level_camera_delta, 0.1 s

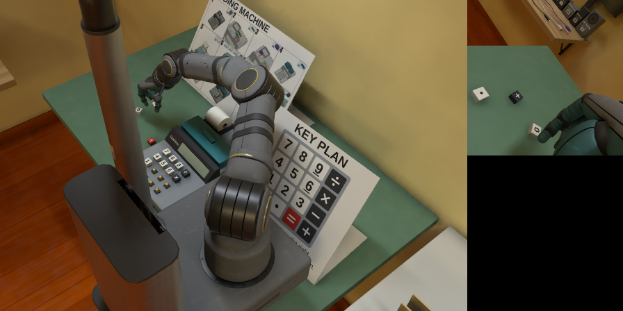R -220 1025 1095, 1 100 -2, -80 2 60, 16, tips 13 19 105, 13 59 105, 6 36 62. Base. Camera 1101, 1 75 66, 100 -1 0

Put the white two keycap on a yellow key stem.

R499515561503544500501t500500500i500500500m500500500 B500500500
